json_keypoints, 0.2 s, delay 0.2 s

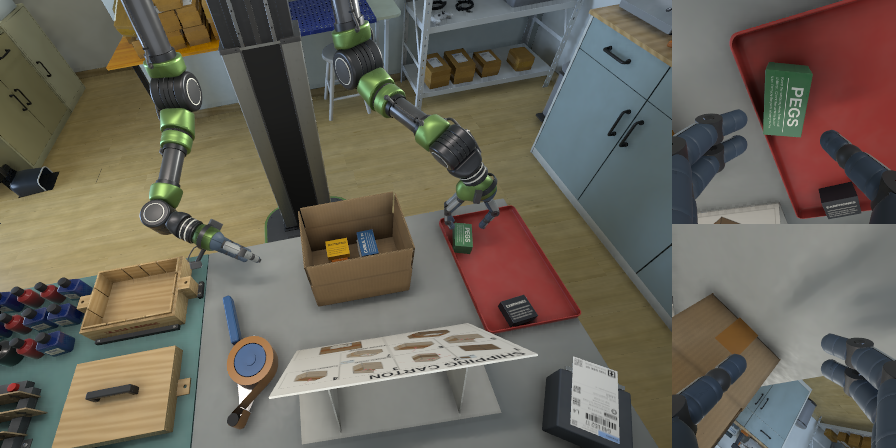R 487 -121 869, 12 63 -76, -63 -55 -55, 60, tips 0 -40 146, 12 38 147, -12 38 146. L 511 461 876, 13 -4 -99, 33 94 1, 59, tips 0 38 146, 12 -38 147, -12 -38 147. Base. Camera 1007 117 1611, -61 1 -79, 15 98 -11
{"right": {"points": [472.1, -196.6, 960.8, 511.9, -98.5, 891.4, 461.5, -142.5, 846.9], "thumb": [0.0, -39.6, 145.8], "index": [11.5, 38.0, 146.8], "middle": [-11.5, 37.7, 146.4]}, "left": {"points": [495.4, 465.7, 994.4, 524.4, 498.2, 875.8, 498.4, 423.7, 875.3], "thumb": [0.0, 38.5, 145.5], "index": [11.5, -37.7, 147.1], "middle": [-11.5, -37.5, 146.8]}, "base": [0.0, 0.0, 0.000]}

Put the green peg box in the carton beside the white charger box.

{"right": {"points": [474.7, -191.8, 960.2, 514.3, -93.9, 890.4, 463.6, -138.2, 846.1], "thumb": [0.0, -39.3, 145.8], "index": [11.5, 38.5, 146.7]}, "left": {"points": [498.3, 470.7, 990.3, 526.7, 502.7, 871.4, 500.7, 428.1, 871.3], "thumb": [0.0, 38.3, 145.6], "index": [11.5, -38.0, 147.1], "middle": [-11.5, -37.6, 147.0]}, "base": [-0.1, -0.4, 0.002]}
